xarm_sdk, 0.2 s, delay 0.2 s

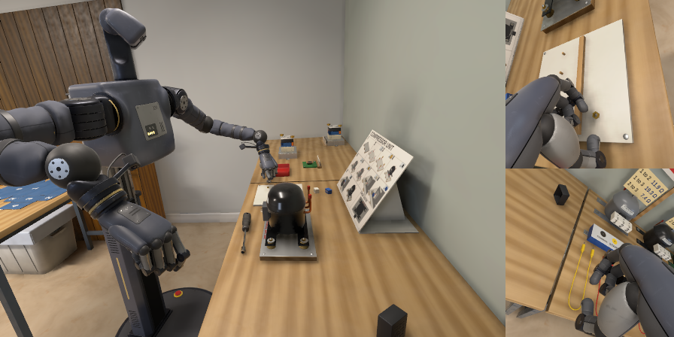R 430 -480 233, 0 0 -100, 100 0 0, 10, tips 17 29 106, 17 65 108, 6 43 75, -10 40 66, -22 39 60. L 394 419 37, -6 9 -99, -57 81 11, 20, tips 16 -23 106, 17 -71 108, 6 -44 74, -10 -40 66, -22 -39 59. Base. Camera 712 -806 538, -28 90 -32, 96 27 -8
right.set_servo_cartesian([430.0, -479.6, 233.1, -179.8, -0.1, 89.7])
right.set_gripper_position(89)
right.move_thumb(17.1, 28.9, 106.3)
right.move_index(17.5, 64.8, 107.8)
right.move_middle(6.3, 43.1, 74.7)
right.move_ring(-10.1, 40.2, 66.4)
right.move_little(-21.5, 38.9, 60.2)
left.set_servo_cartesian([394.2, 419.1, 37.0, 173.7, 0.0, -144.8])
left.set_gripper_position(176)
left.move_thumb(16.5, -22.8, 106.5)
left.move_index(16.8, -71.3, 107.7)
left.move_middle(6.4, -44.0, 74.3)
left.move_ring(-9.6, -40.5, 65.8)
left.move_little(-21.7, -38.7, 59.5)
base.move(0.0, 0.0, 0.0)

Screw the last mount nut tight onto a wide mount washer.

right.set_servo_cartesian([430.0, -479.6, 233.0, -179.8, -0.1, 89.7])
right.set_gripper_position(91)
right.move_thumb(16.8, 28.7, 106.5)
right.move_index(17.1, 65.0, 107.9)
right.move_middle(6.3, 43.1, 74.8)
right.move_ring(-10.1, 40.2, 66.6)
right.move_little(-21.1, 39.0, 60.6)
left.set_servo_cartesian([408.4, 404.3, 37.9, 179.7, 0.0, -145.7])
left.set_gripper_position(109)
left.move_thumb(17.0, -26.0, 107.2)
left.move_index(17.0, -66.9, 107.6)
left.move_middle(6.3, -43.2, 73.6)
left.move_little(-21.4, -38.6, 58.9)
base.move(0.1, 0.0, 0.0)
